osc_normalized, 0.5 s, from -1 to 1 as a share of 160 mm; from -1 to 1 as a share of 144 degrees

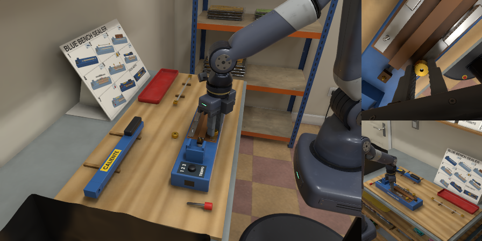R 440 86 948, 0 0 -100, -51 -86 0, 21. Base. Camera 380 759 1408, 20 -82 -54, -97 -25 2

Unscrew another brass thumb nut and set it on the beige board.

[0.000, 0.000, 0.000, 0.000, 0.000, 0.183, 0.79, 0.000, 0.000, 0.000]
